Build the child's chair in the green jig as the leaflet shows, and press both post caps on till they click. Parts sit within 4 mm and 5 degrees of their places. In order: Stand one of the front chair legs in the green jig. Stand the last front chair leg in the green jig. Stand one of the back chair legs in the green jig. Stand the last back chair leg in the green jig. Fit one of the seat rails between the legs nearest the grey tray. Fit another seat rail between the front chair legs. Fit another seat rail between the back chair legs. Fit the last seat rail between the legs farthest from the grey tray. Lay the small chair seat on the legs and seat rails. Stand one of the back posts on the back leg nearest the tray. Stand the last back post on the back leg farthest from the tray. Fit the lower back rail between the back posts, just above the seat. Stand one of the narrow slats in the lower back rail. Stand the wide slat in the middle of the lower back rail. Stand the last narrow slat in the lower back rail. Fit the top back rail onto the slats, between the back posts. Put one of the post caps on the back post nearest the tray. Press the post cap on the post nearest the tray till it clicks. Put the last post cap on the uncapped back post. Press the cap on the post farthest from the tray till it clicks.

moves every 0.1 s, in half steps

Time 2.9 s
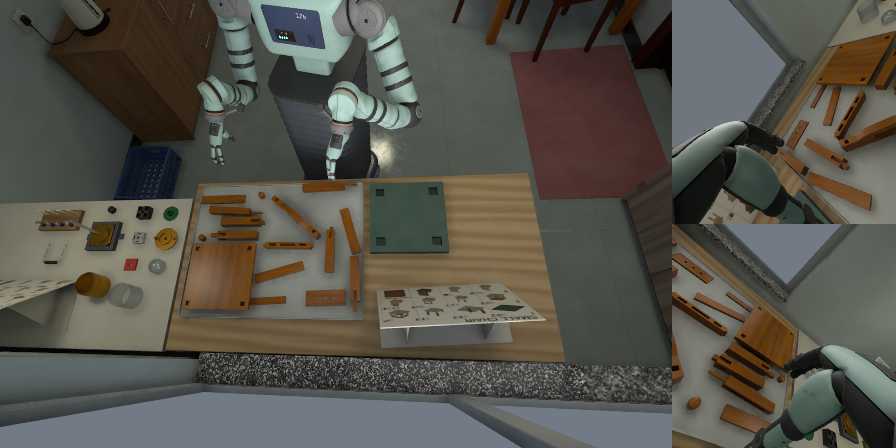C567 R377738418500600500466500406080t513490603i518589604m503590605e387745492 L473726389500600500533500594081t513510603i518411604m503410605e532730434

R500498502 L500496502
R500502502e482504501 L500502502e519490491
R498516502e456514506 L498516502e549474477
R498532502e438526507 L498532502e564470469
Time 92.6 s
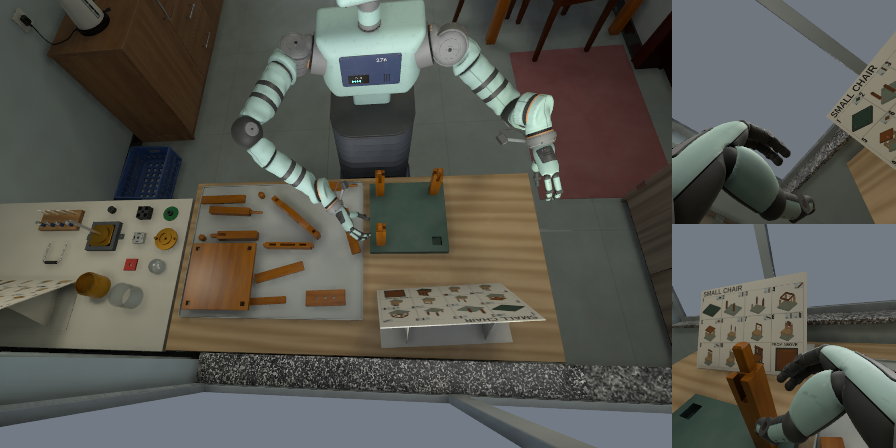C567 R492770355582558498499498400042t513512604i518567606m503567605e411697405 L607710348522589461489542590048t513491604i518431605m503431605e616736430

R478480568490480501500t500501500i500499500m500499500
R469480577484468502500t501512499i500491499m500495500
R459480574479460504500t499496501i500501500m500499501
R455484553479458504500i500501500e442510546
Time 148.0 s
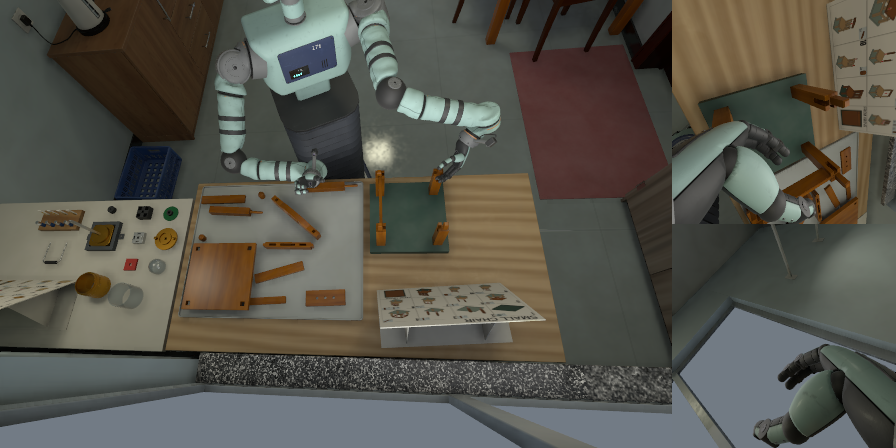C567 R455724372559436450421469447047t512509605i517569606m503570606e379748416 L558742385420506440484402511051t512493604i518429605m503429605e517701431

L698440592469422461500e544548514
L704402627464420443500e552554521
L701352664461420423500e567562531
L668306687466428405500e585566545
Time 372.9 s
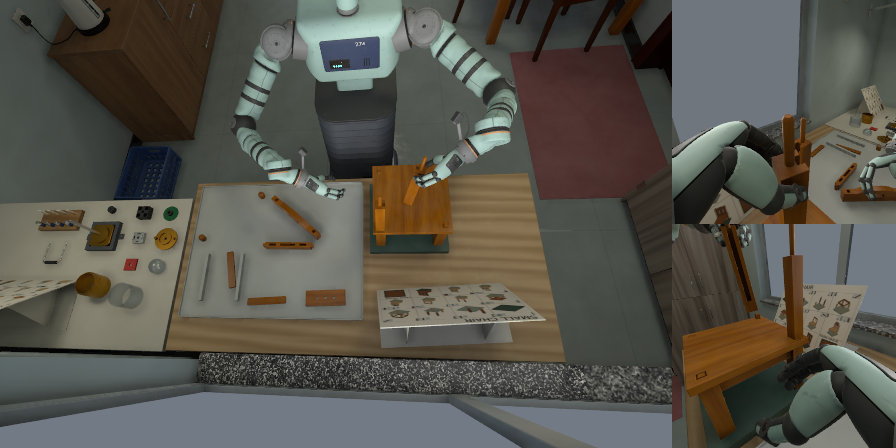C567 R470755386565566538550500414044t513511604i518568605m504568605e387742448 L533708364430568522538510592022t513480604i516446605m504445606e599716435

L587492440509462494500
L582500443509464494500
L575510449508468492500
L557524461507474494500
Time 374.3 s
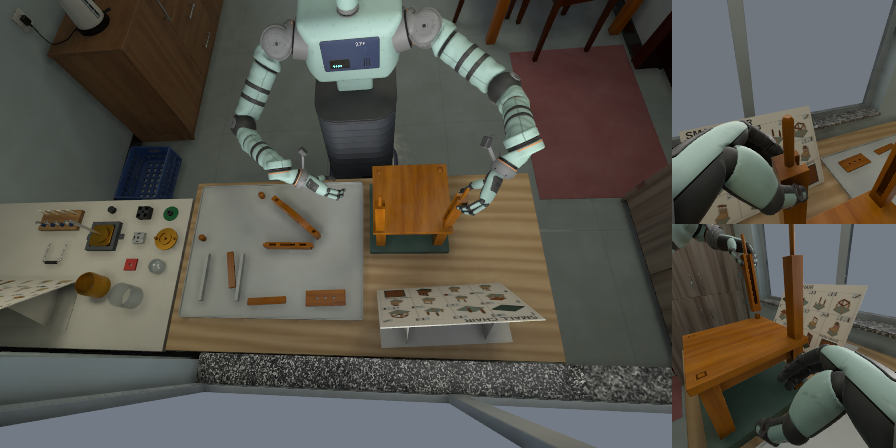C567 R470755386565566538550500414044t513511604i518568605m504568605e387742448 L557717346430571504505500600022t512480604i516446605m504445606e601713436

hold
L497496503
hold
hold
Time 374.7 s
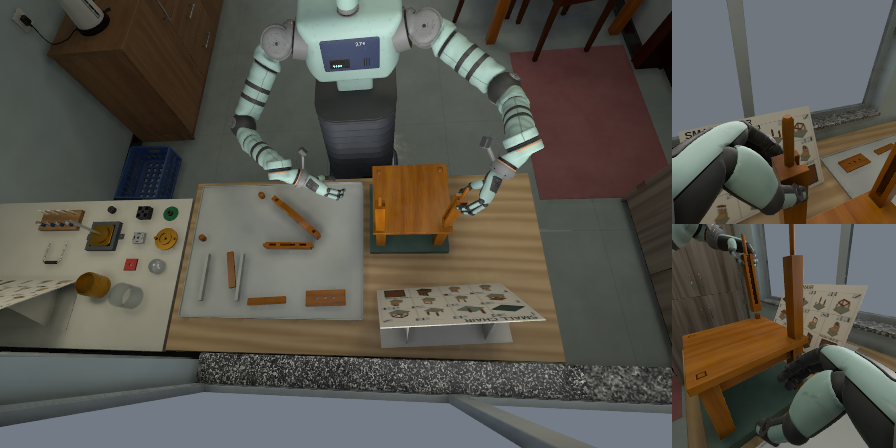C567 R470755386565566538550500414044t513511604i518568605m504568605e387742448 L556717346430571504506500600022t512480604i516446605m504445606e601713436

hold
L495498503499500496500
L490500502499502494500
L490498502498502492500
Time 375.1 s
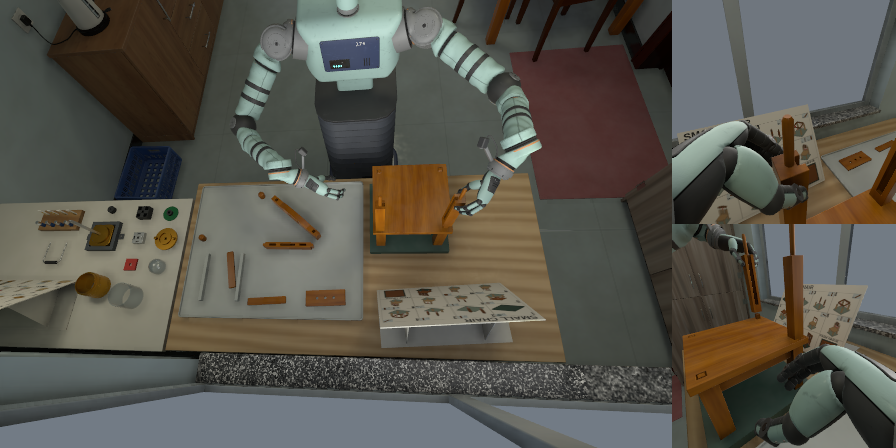C567 R470755386565566538550500414044t513511604i518568605m504568605e387742448 L555717346432573504506500600022t512480604i516446605m504445606e601713435

L490498502498500492500
L494502501
L497504503
L498506502
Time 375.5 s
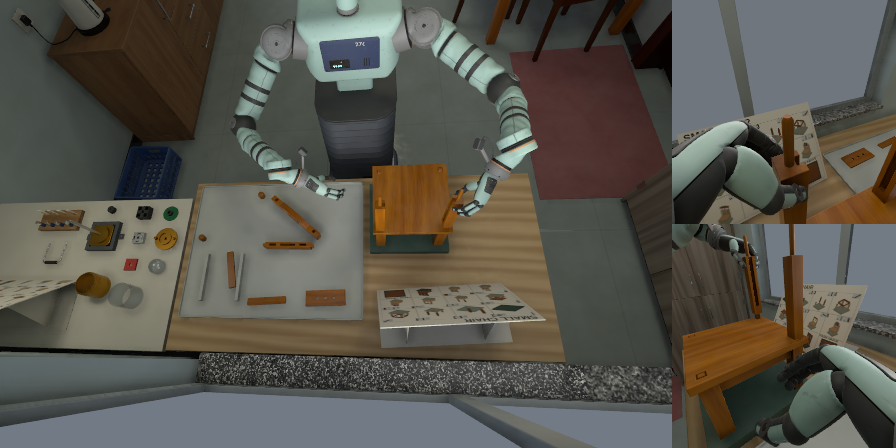C567 R470755386565566538550500414044t513511604i518568605m504568605e387742448 L554719346434575504506500600022t512480604i516446605m504445606e600713435

L500506502
L500506502
L499506504
L499506504
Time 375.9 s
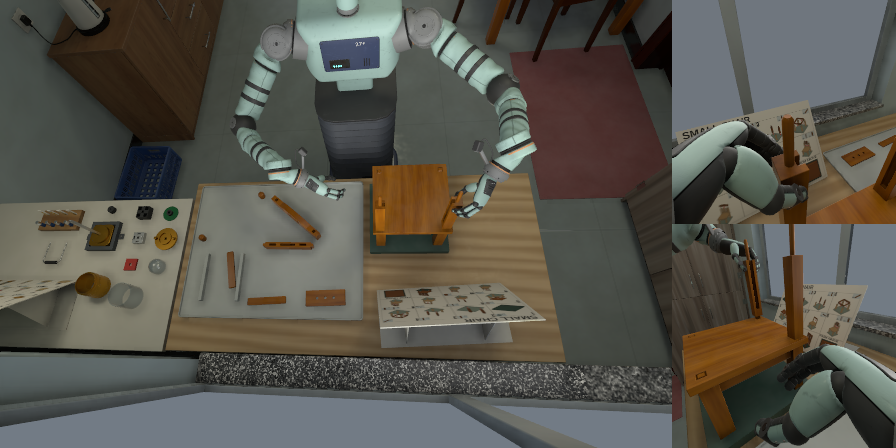C567 R470755386565566538550500414044t513511604i518568605m504568605e387742448 L554721346434575504506500600022t512480604i516446605m504445606e600714435

L498504502
L498504502
L498506502
L498506502
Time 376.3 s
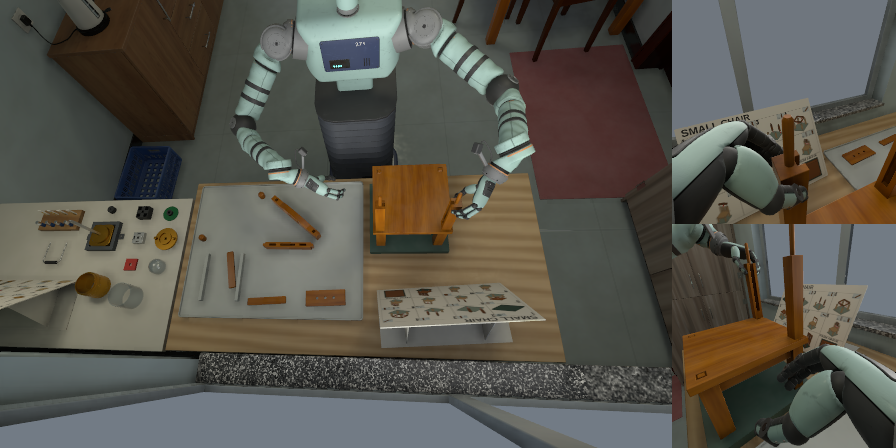C567 R470755386565566538550500414044t513511604i518568605m504568605e387742448 L554723346434575504506500600022t512480604i516446605m504445606e600715436

L498504502
hold
L499498504
hold
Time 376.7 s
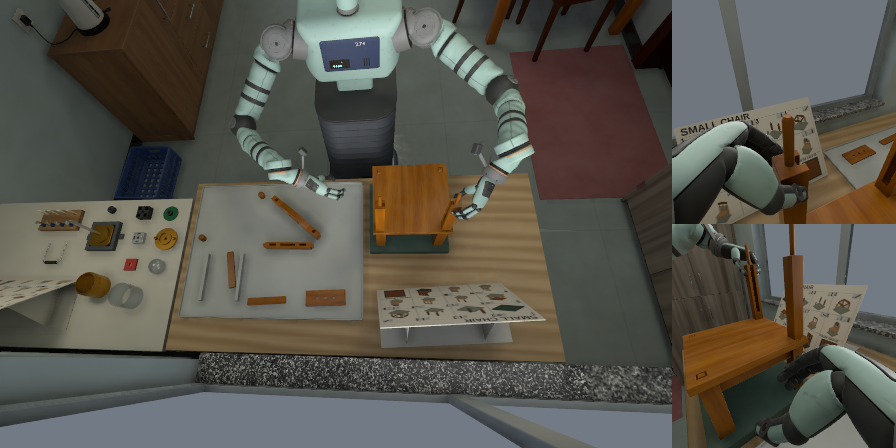C567 R470755386565566538550500414044t513511604i518568605m504568605e387742448 L554724346434575504506500600022t512480604i516446605m504445606e600716436

hold
Lt501475492i501517494m500509497
Lt500491498i501505499m500503499
Lt500501500i500499500m500499500
Lt500501500i499499500m500499500
Lt500501500i499498500m500498500
Lt500502500i499498500m500498500
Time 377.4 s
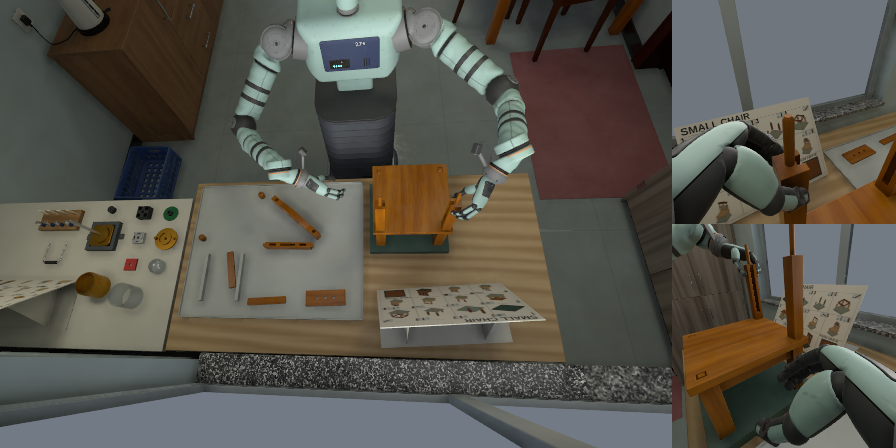C567 R470755386565566538550500414044t513511604i518568605m504568605e387742448 L554724346434575504506500600027t513482605i517443606m504443606e600716436

Lt500505500i499494500m500493500
Lt500509500i500490500m500490500
Lt500506500i501491500
Lt500503500
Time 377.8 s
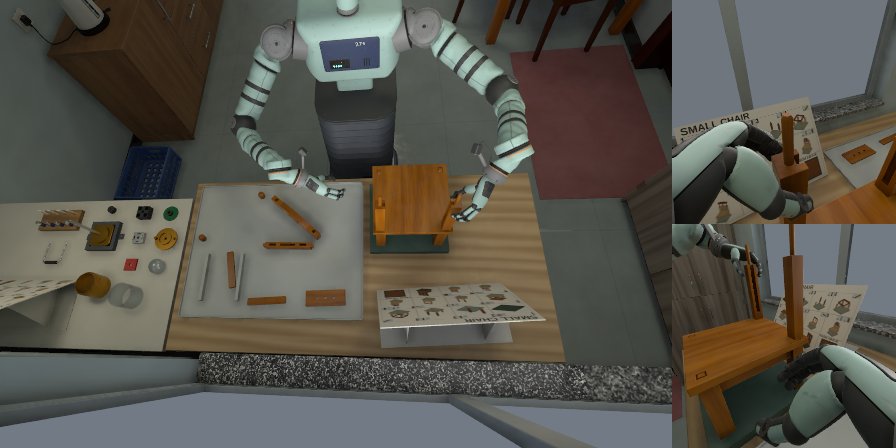C567 R470755386565566538550500414044t513511604i518568605m504568605e387742448 L554724346434575504506500600042t512489605i516435606m504434606e600716436

Li501498500
Lt500499500
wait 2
L500496502
L513496501
L525496501
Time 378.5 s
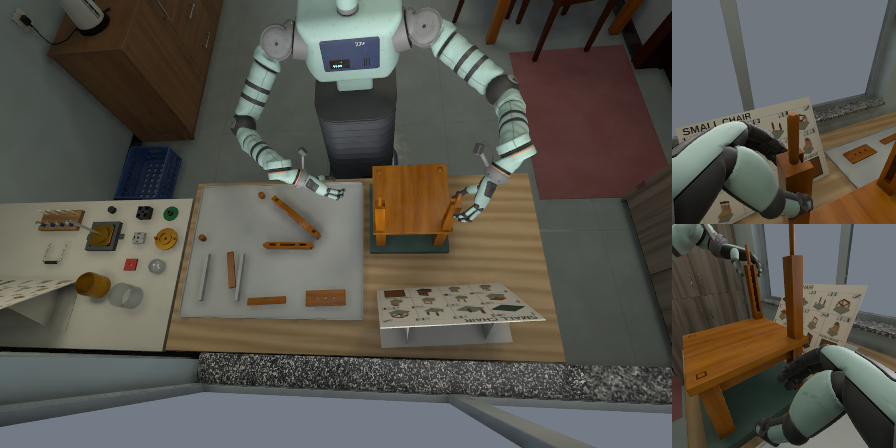C567 R470755386565566538550500414044t513511604i518568605m504568605e387742448 L556724346434575504506500600043t512489605i517433606m504433606e600716436

L537498500
L543498501
L535496502
L523496501
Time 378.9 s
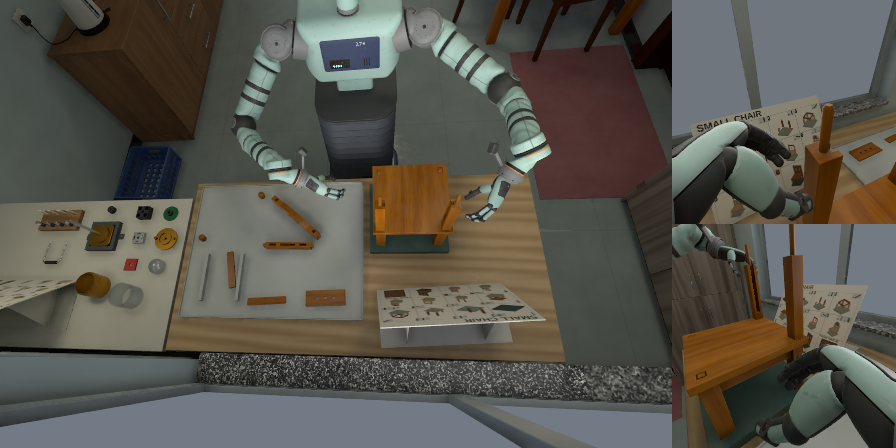C567 R470755386565566538550500414044t513511604i518568605m504568605e387742448 L564724345434575504506500600043t512489605i517433606m504433606e601715437

L511496502
hold
L498496502
hold
R497496503t500503500i500497500m500497500 L499496504
R484500501501504504500t500505500m500499500 L504492509496498493500
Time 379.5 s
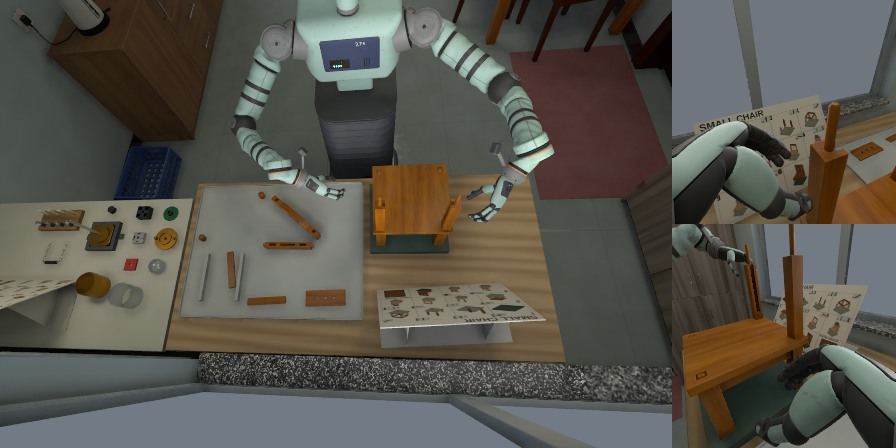C567 R470755386565566538550500414043t513511604i518567605m504567605e387742448 L566724345434575504506500600043t512489605i517433606m504433606e602715437

R466506501500508508500t501515498i499491499m500495499e486498511 L514488517495494485500
R441510501499512513500t500503500i500498500m500499500 L524482527491490475500
R420512499498516517500t501512498i500492499m500494499 L531476536484486467500
R405516498498520519500t499494501i500503501m500501501 L538472543482482457500e539476549
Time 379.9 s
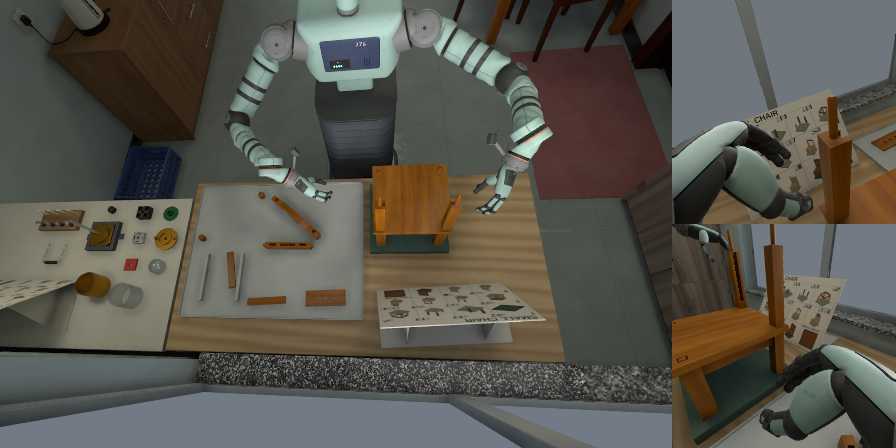C567 R460757386562571533544503410030t513520603i518562605m504564605e380740453 L570722349446584495501506600043t512489605i517433606m504433606e609711445

R397518496498522521500 L543470546481480453500
R392520495499522523500 L543470546481482453500
R393522497499522525500m500501500 L543474546481482453500
R392522495499522525500e469480536 L542476542482480455500
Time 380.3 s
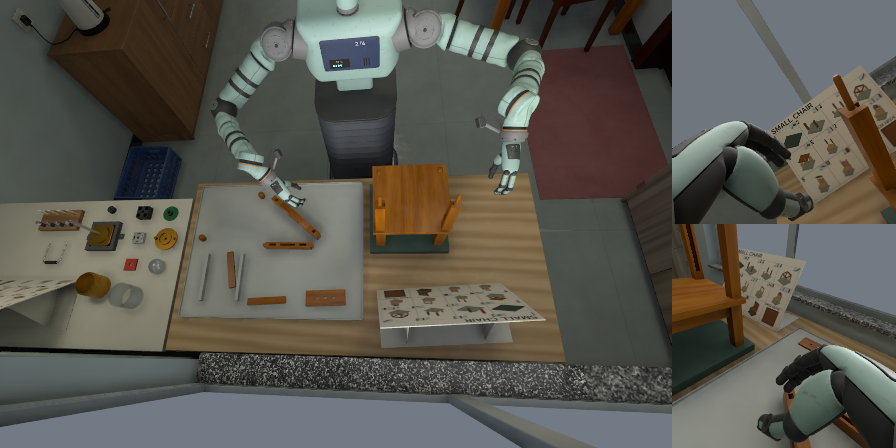C567 R434763384553582521525508403036t512515604i518564606m504565606e370734462 L583716359485595474490525596043t512489605i517433606m504433606e617703457

R394522495499522525500 L540476540484482456500
R395522497499524525500 L534480535487486462500
R395522497497524523500 L527484529490488472500
R399520496497522523500 L519488520491490479500
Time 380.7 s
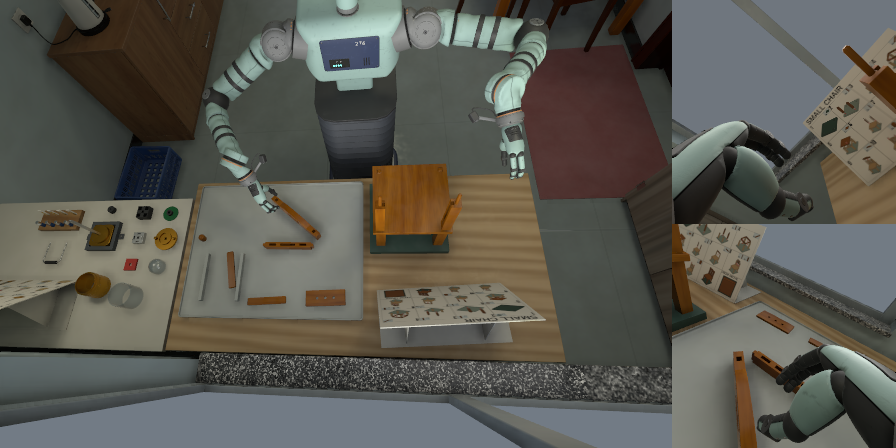C567 R410769383541591511505510401037t512514604i518564606m504565605e364729470 L591712366515592463488539591043t512489605i517433606m504433606e620696466

R405518494499520523500 L513492513495494485500
R419516495500518518500 L508494508
R434512498499514515500
R453508500499510513500 L500498502500500500500
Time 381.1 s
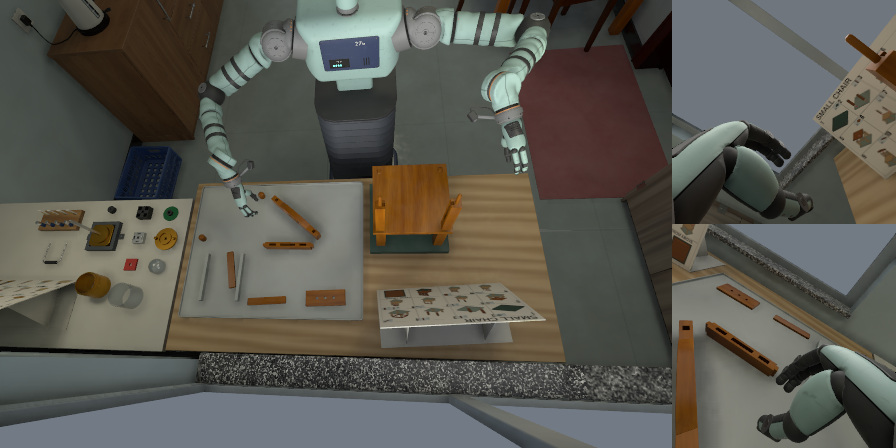C567 R391773381529596506491509401037t512514604i518564606m504565605e362726473 L593711368523589461488542590043t512489605i517433606m504433606e621695468

R469506501500508508500
R485502499499504504500
R496498501
hold
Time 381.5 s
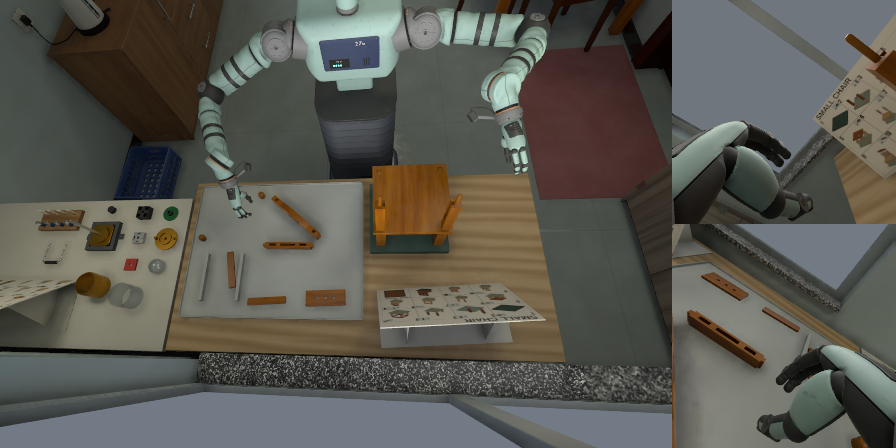C567 R386774381525597505487509401037t512514604i518564606m504565605e361726474 L593711368523589461488542590043t512489605i517433606m504433606e621695468

R500496502
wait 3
L503496503
hold
hold
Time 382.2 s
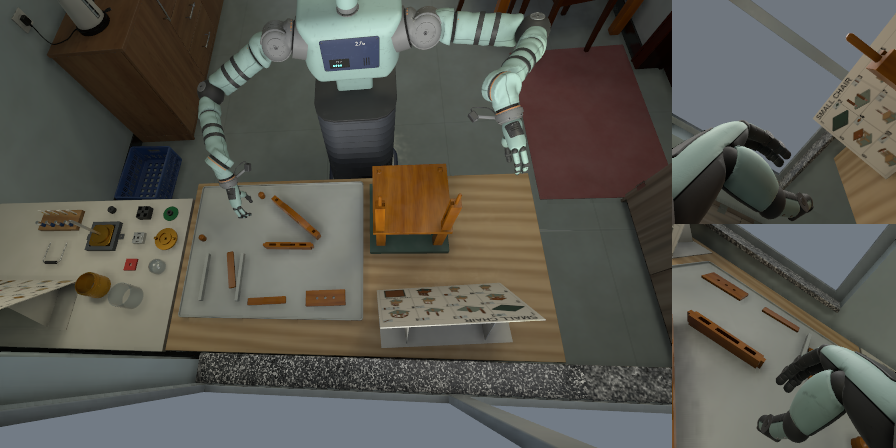C567 R387774381525597505487508401037t512514604i518564606m504565605e361726474 L593711368523589461488542590043t512489605i517433606m504433606e621695468

hold
B499502504
B497506516
L503498503 B494512533
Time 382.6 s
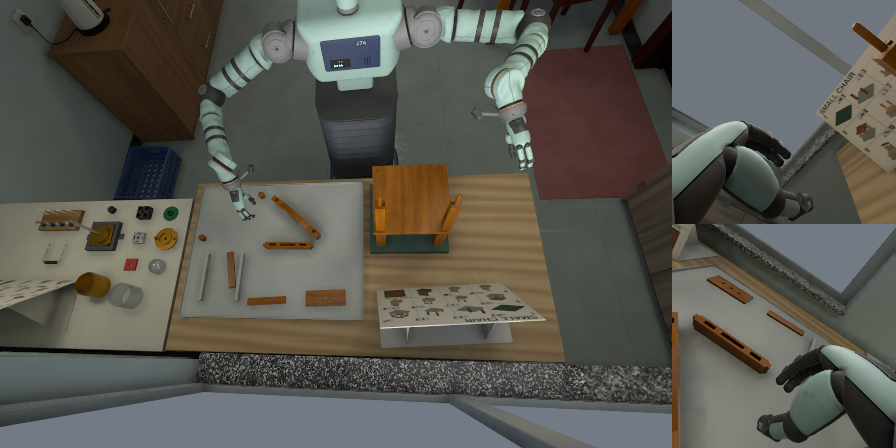C567 R392774378526596506491509401037t512514604i518564606m504565605e363726472 L599711372524589462485542590043t512489605i517433606m504433606e623695471

B491518548
B488523558
B487525562
B487524563
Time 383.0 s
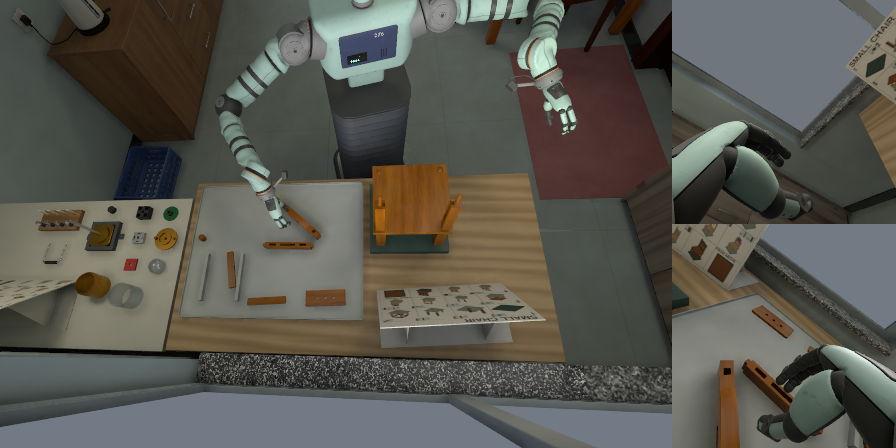C567 R427773368523597510508508401037t512514604i518564606m504565605e379726456 L632711400530589467469542585043t512489605i517433606m504433606e636694499

B489522558
B491518547
B494512532
B497506515
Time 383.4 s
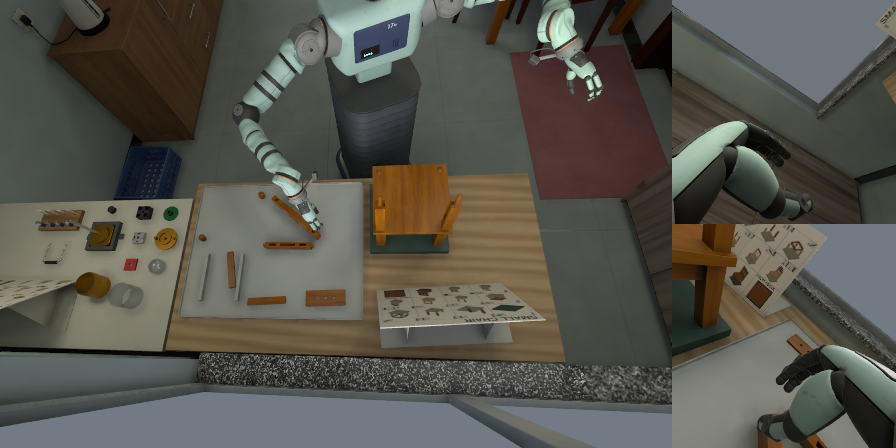C567 R451773365522597513521508403037t512514604i518564606m504565605e395726444 L651711422534589471459542581043t512489605i517433606m504433606e643695524

hold
hold
hold
hold
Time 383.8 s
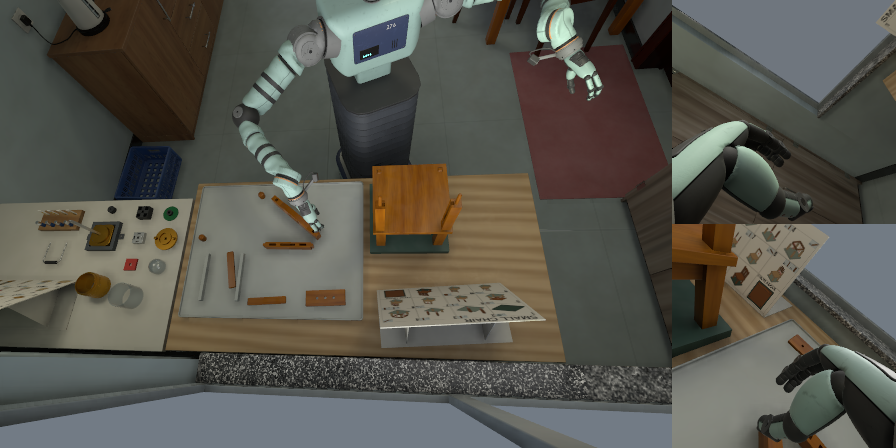C567 R451774364522597513521509403037t512514604i518564606m504565605e396726444 L650711421534589471459542581043t512489605i517433606m504433606e643695525

hold
hold
hold
hold
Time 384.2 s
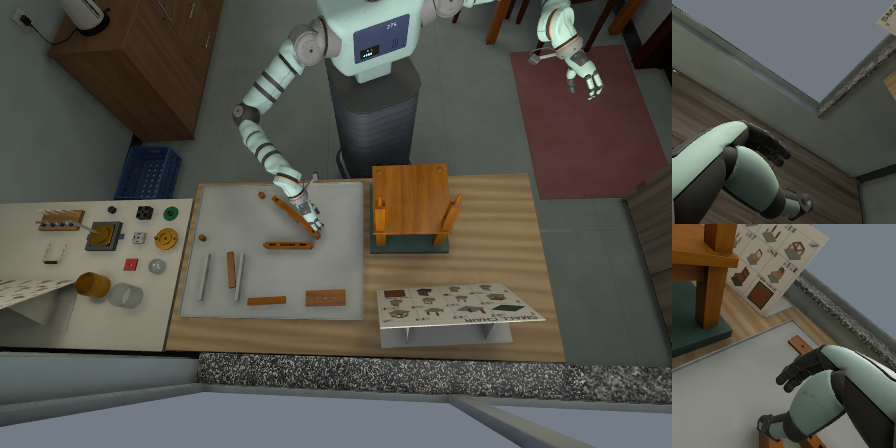C567 R451774365522597513521508403037t512514604i518564606m504565605e396726444 L650711422534589471459542581043t512489605i517433606m504433606e643695525

R486500496500502502500
R471504490497506506500
R452508484495512509500
R436512478494516513500
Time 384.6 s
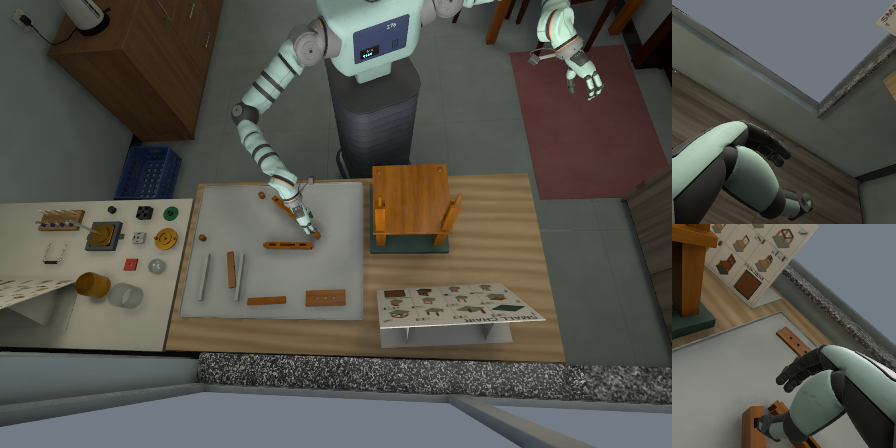C567 R445775362519598510516507402037t512514604i518564606m504565605e395726445 L650711422534589471459542581043t512489605i517433606m504433606e643695525

R423516472492518517500
R413520469492520519500
R413520469492520517500
R423520470492518517500
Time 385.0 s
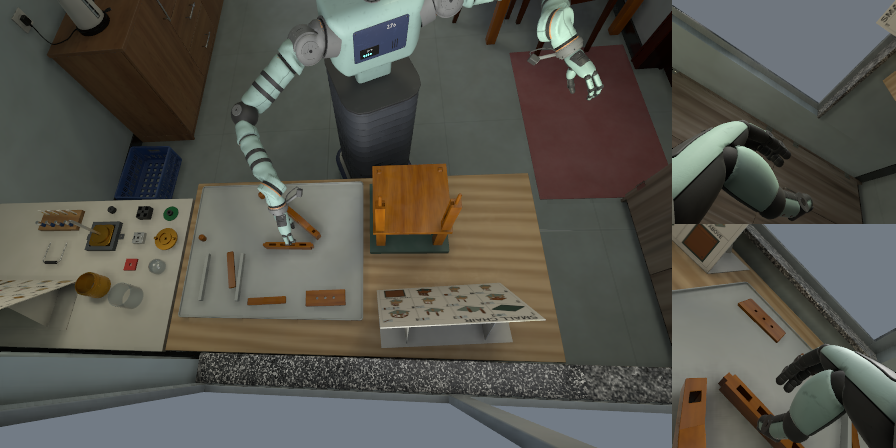C567 R424781354506600503499503400037t512514604i518564606m504565605e395726445 L650711422534589471459542581043t512489605i517433606m504433606e643695525

R442524479494514513500
R461530487497510510500
R480530496497504506500
R496524500
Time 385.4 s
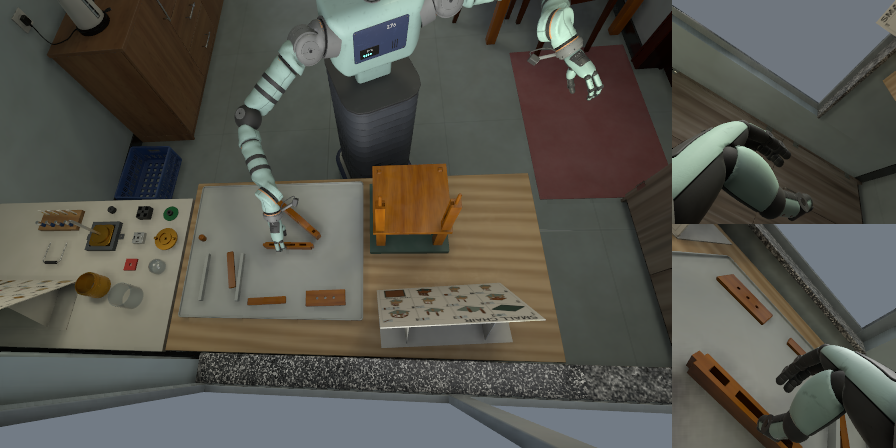C567 R417787351500600500493500400037t512514604i518564606m504565605e397728444 L650711422534589471459542581043t512489605i517433606m504433606e643695525

R500512502
hold
hold
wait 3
R500496500
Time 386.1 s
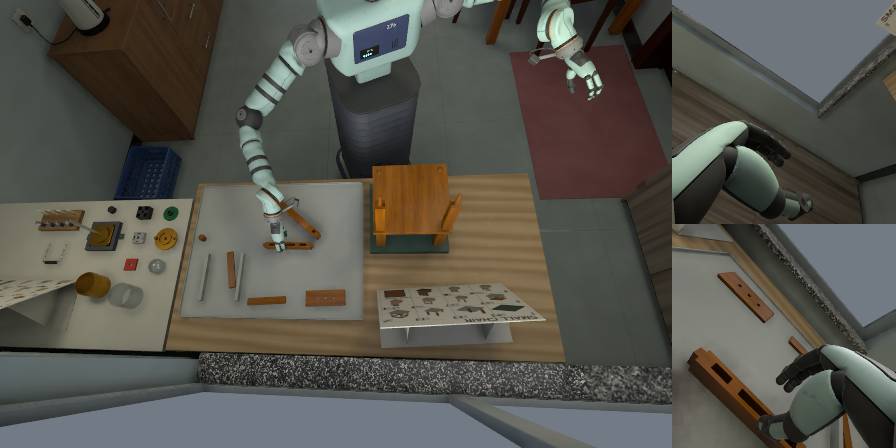C567 R417788351500600500493500400037t512514604i518564606m504565605e398730444 L650711422534589471459542581043t512489605i517433606m504433606e643695525

hold
hold
hold
R500508502
R500520504
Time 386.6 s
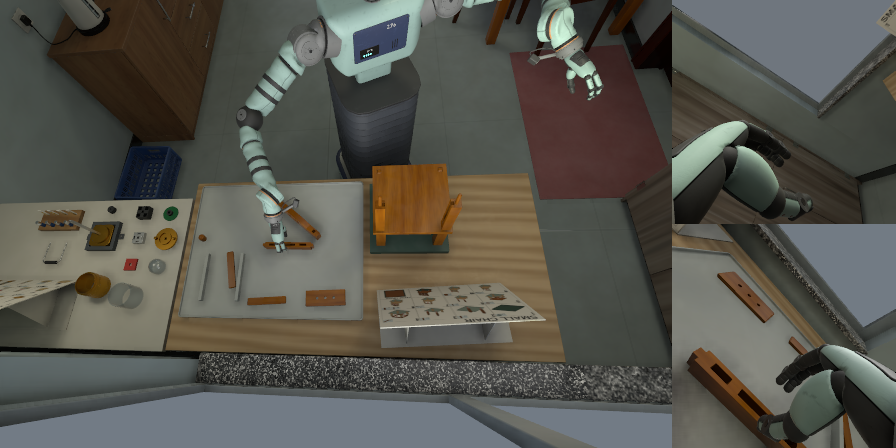C567 R417789351500600500494500400037t512514604i518564606m504565605e398730444 L650711422534589471459542581043t512489605i517433606m504433606e643695525

R501528504
R501532504500502502500
R500530504
R500524502
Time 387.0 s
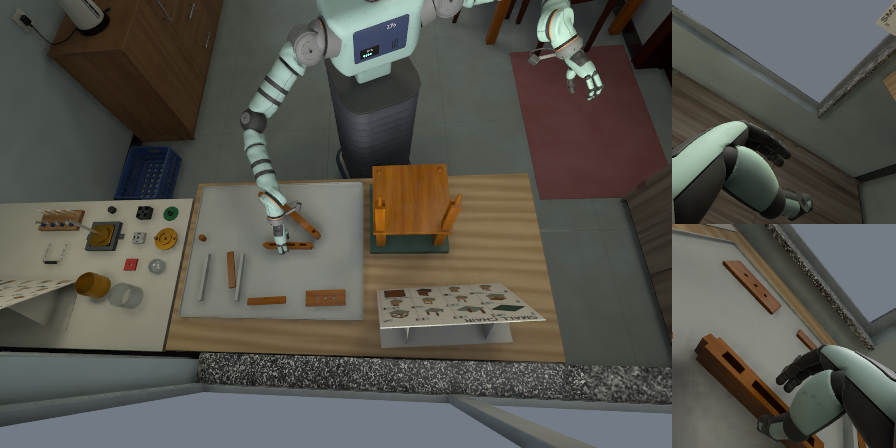C567 R417797351499600500493500400037t512514604i518564606m504565605e400734444 L650711422534589471459542581043t512489605i517433606m504433606e643695525

R500518502
R500512502
hold
hold
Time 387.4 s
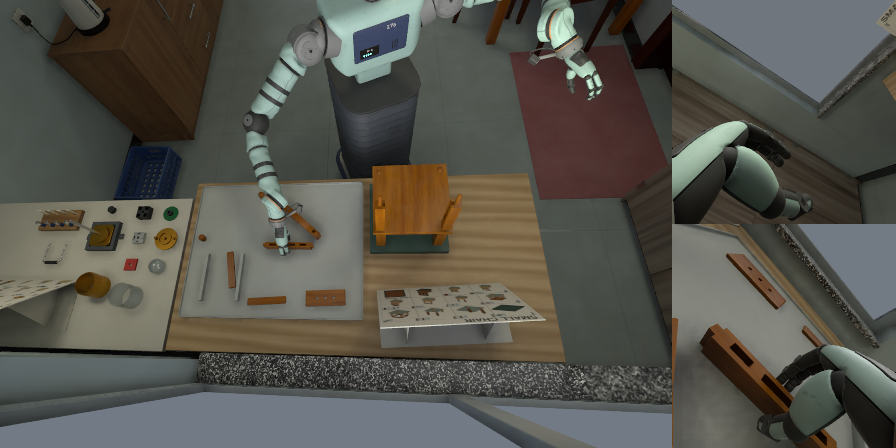C567 R417800351499600500493500400037t512514604i518564606m504565605e402735444 L650711422534589471459542581043t512489605i517433606m504433606e643695525

hold
Rt501505500i500494500m500495500
hold
Ri500494500m500495500
Rt500504500i500494500m500495500
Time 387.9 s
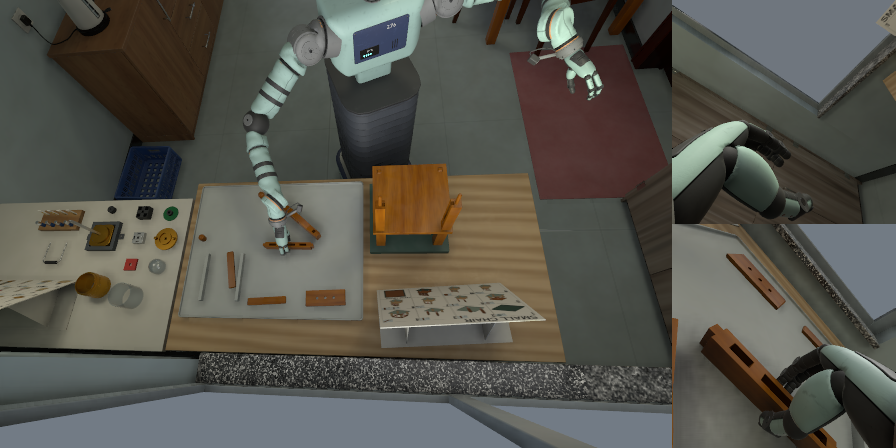C567 R417800351499600500493500400028t513519604i517559606m504560605e402735444 L650711422534589471459542581043t512489605i517433606m504433606e643695525

Rt500504500i500494500m500495500
Ri500494500m500495500
Rt500504500i500493500m500495500
Rt500504500i500493500m500495500
